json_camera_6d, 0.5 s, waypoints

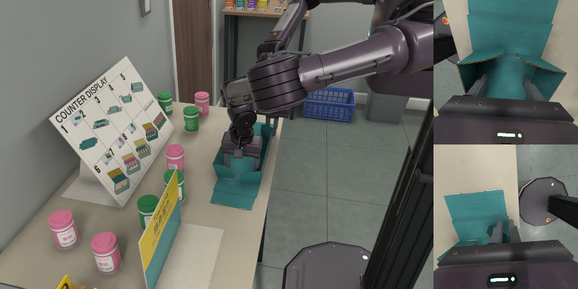R 192 -47 1300, 1 83 56, 96 14 -22, 13. L 77 70 1130, 5 72 69, -97 -14 21, 76. Base. Camera 712, 0 -82 -57
{"right": {"position": [0.192, -0.047, 1.300], "rotation": [0.266, -0.543, 0.797, 0.964, 0.144, -0.224], "gripper": 0.013}, "left": {"position": [0.077, 0.070, 1.130], "rotation": [-0.252, 0.677, -0.692, -0.967, -0.142, 0.213], "gripper": 0.076}, "base": [0.000, 0.000, 0.000]}

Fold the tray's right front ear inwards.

{"right": {"position": [0.149, -0.016, 1.251], "rotation": [0.267, -0.543, 0.797, 0.964, 0.144, -0.224], "gripper": 0.013}, "left": {"position": [0.077, 0.077, 1.135], "rotation": [-0.251, 0.677, -0.691, -0.967, -0.140, 0.214], "gripper": 0.076}, "base": [0.000, 0.000, 0.000]}
